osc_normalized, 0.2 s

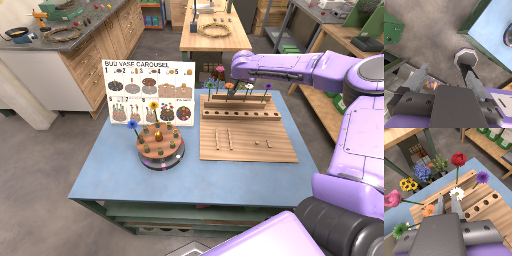R 644 -507 190, 46 -53 -71, -75 -66 0, 18. L 374 453 443, 0 0 -100, 0 -100 0, 94. Base. Head -23 50. Camera 122 -30 635, 60 -25 -76, -38 -92 0

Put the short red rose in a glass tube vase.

[0.052, -0.229, -0.053, 0.011, -0.011, -0.083, 0.61, 0.000, 0.000, 0.000, 0.000, 0.000, 0.000, -1.00, 0.000, 0.000, 0.000, 0.000, 0.000]
